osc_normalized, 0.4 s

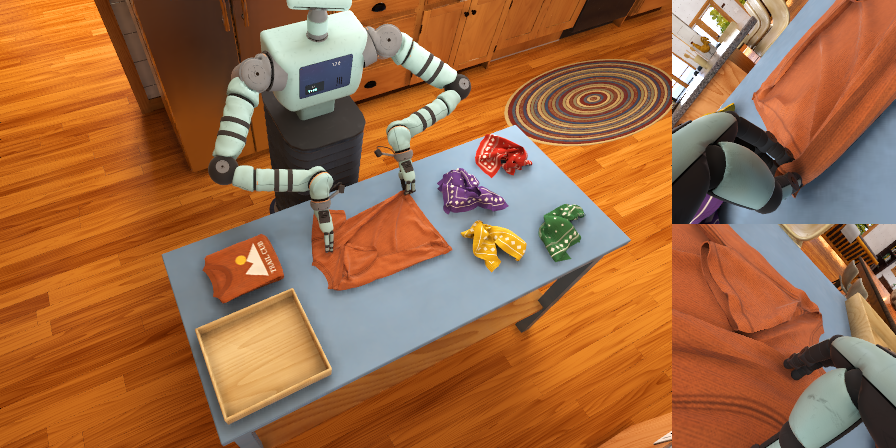R 482 -172 855, 0 -1 -100, 97 -25 1, 81, tips 14 -6 103, 18 89 104, 3 88 106. L 423 161 864, 12 0 -99, -99 1 -12, 0, tips 14 -38 101, 18 -49 105, 3 -45 103. Base. Camera 1202 -522 2098, -50 27 -82, 43 90 3

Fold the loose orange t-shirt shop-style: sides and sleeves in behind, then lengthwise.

[-0.006, -0.003, 0.115, 0.000, 0.000, 0.000, -1.00, -0.005, 0.032, 0.006, 0.000, -0.020, 0.005, -0.005, -0.008, -0.007, -0.038, -0.024, -0.016, 0.000, 0.000, 0.000, 1.00, 0.000, 0.000, 0.000, 0.000, 0.000, 0.000, 0.000, 0.000, 0.000, 0.000, 0.000, 0.000]
